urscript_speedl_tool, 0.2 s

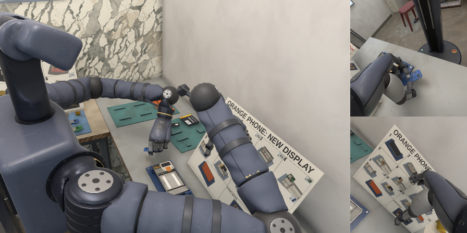R 148 512 648, 0 100 0, 78 0 63, 96, tips 15 -12 123, 21 106 124, 4 106 125, -13 107 122, -28 104 102. L -69 701 842, -15 99 3, 16 -1 99, 10, tips 18 -29 107, 18 -63 108, 6 -44 65, -10 -41 59, -22 -41 53. Base. Camera 749, 1 54 84, 100 -2 0

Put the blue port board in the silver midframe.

speedl(in_tool([0.000, 0.000, 0.000, 0.00, 0.00, 0.00]), a=5) # right
rq_move(0) # right
set_thumb([0.000, 0.000, 0.000]) # right
set_index([0.000, 0.000, 0.000]) # right
set_middle([0.000, 0.000, 0.000]) # right
set_ring([0.000, 0.000, 0.000]) # right
set_little([0.000, 0.000, 0.000]) # right
speedl(in_tool([-0.133, -0.194, -0.022, 0.12, 0.04, -0.66]), a=5) # left
rq_move(255) # left
set_thumb([0.000, 0.000, 0.000]) # left
set_index([0.000, 0.000, 0.000]) # left
set_middle([0.000, 0.000, 0.000]) # left
set_ring([0.000, 0.000, 0.000]) # left
set_little([0.000, 0.000, 0.000]) # left
set_base([0.000, 0.000, 0.00])
